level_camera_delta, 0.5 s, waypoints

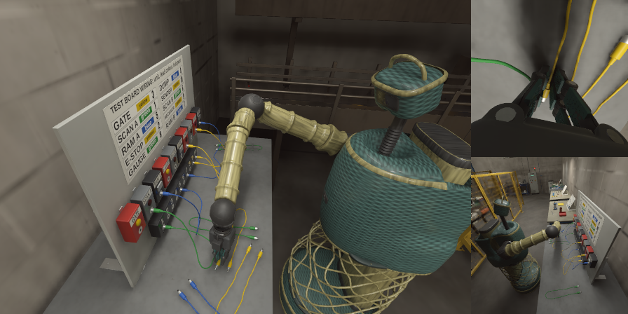R -33 812 489, -3 100 -6, 91 0 -41, 12. Base. Camera 831, 1 58 81, 100 -2 0

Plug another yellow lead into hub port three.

R557378541500562500488 B500500500
